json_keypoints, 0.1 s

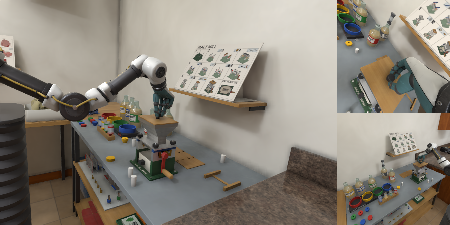R 640 -262 261, -2 5 -100, 88 48 1, 15, tips 14 32 124, 24 65 125, 6 59 124, -10 43 56, -22 42 51. Base. Camera 142 -1021 471, 57 79 -22, 82 -57 8
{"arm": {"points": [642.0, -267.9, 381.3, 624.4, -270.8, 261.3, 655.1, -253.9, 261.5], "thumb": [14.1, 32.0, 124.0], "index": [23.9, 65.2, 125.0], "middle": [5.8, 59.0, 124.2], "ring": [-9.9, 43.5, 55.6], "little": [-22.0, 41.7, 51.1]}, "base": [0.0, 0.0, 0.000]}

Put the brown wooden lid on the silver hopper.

{"arm": {"points": [641.9, -267.9, 381.3, 630.6, -267.2, 261.4, 648.2, -257.3, 261.5], "thumb": [15.1, 41.0, 122.0], "index": [22.9, 59.2, 124.0], "middle": [5.8, 56.0, 123.2], "ring": [-10.0, 43.7, 55.4], "little": [-21.4, 41.4, 51.6]}, "base": [-0.1, 0.0, 0.000]}
